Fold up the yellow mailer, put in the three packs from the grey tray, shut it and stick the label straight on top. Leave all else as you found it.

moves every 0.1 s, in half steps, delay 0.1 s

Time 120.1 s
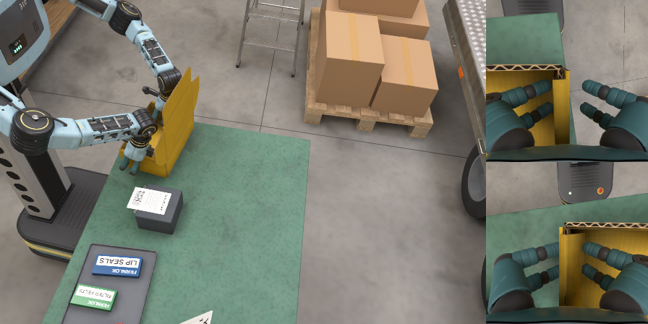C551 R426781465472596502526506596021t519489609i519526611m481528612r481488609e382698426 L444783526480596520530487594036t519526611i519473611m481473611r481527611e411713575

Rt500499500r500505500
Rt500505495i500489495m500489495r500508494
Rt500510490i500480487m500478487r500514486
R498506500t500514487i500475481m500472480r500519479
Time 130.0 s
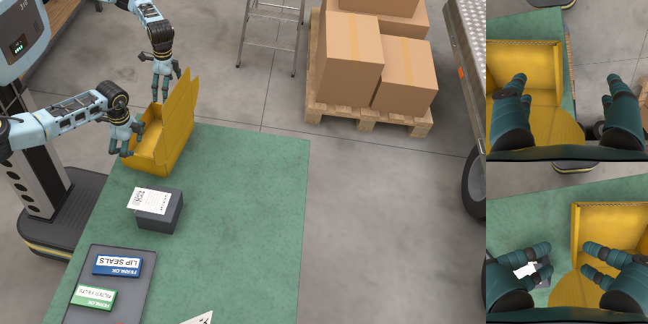C551 R430749458506600504529494596039t519472612i519528612m481528612r481472612e370682406 L451749527504600494529505595112t518566631i519434631m481434631r481566631e411704597

Rt500469517i500533517m500533517r500467517
R498498500t500475509i500528510m500528510r500472510
Rt500487502i500518502m500517502r500483502
Rt500493500m500508500
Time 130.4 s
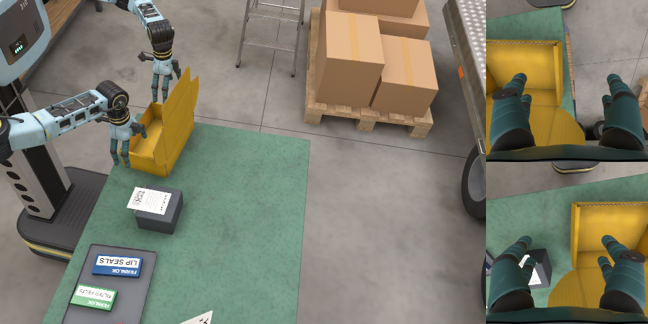C551 R430749458506600504529494596106t519439632i519561632m481561631r481439631e370682406 L451749527504600494529505595112t518566631i519434631m481434631r481566631e411704597

Rr500497500
hold
R488500503 L502500520
R473500507 L510500551
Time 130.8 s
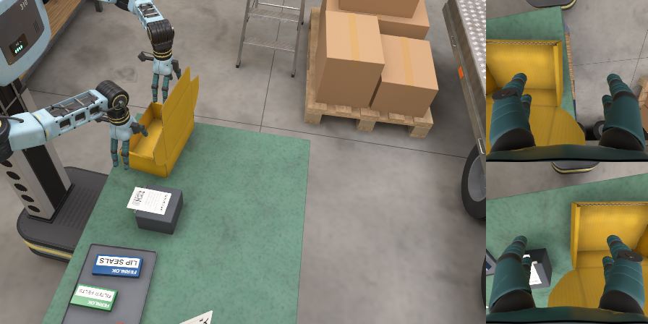C551 R430749458507600504529494596112t519434632i519566631m481566631r481434631e370682406 L451749528504600494529505595112t518566631i519434631m481434631r481566631e411704597

R457500511 L518500587
R443498514 L524498610
R436498517e478496484 L526498624
R431500516e476494483 L526498628
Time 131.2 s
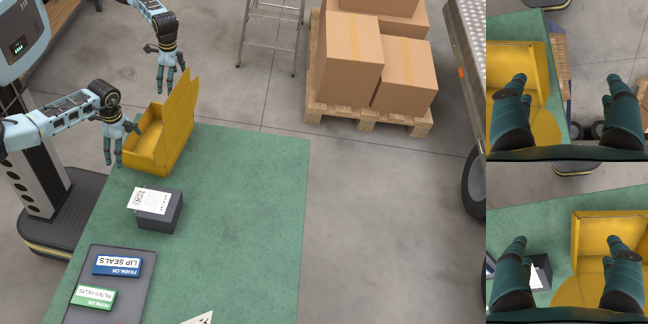C551 R423749460507600504529494596112t519434632i519566631m481566631r481434631e367682404 L454749541504600493529505595112t518566631i519434631m481434631r481566631e408702605

R431500516 L528500628
R431500514 L528500628
R433498514 L528500626
R437500513 L526498626
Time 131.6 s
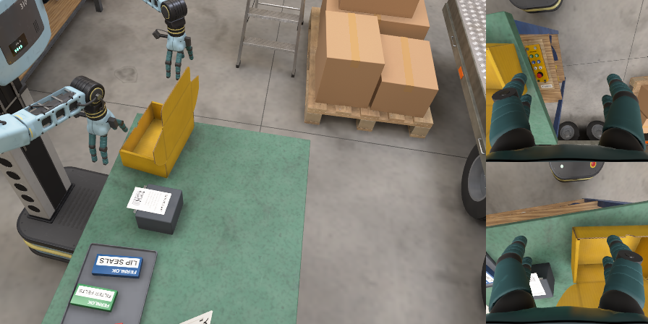C551 R412749463507600504529494596112t519434632i519566631m481566631r481434631e363682401 L459749563504600493529505595112t518566631i519434631m481434631r481566631e401698617

R443500512 L523500618
R449500512 L522498606
R459500509 L517498581
R474500505 L509498545
